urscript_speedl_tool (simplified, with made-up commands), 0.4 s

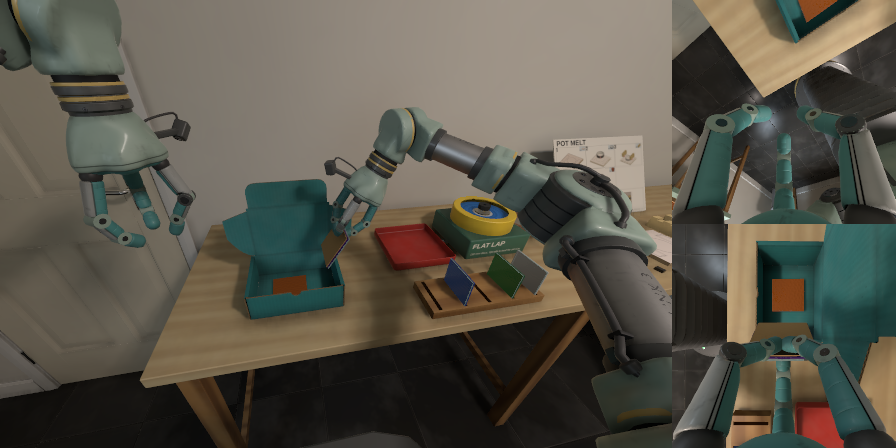R 9 299 465, -49 87 -9, 26 25 93, 4, tips 0 -10 145, 6 1 146, -12 6 147. L -255 187 295, 0 100 0, 98 0 18, 35, tips 0 26 147, 22 -12 146, -22 -13 147. Camera 481, 0 52 85, 100 0 0

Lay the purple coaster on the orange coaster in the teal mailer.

right: speedl(in_tool([0.125, -0.055, 0.165, 0.25, 0.42, 0.00]), a=5)
right: rq_move(255)
right: set_thumb([0.000, 0.000, 0.000])
right: set_index([0.000, 0.000, 0.000])
right: set_middle([0.000, 0.000, 0.000])
left: speedl(in_tool([0.000, 0.001, 0.000, 0.00, 0.00, 0.00]), a=5)
left: rq_move(192)
left: set_thumb([0.000, 0.000, 0.000])
left: set_index([0.000, 0.000, 0.000])
left: set_middle([0.000, 0.000, 0.000])
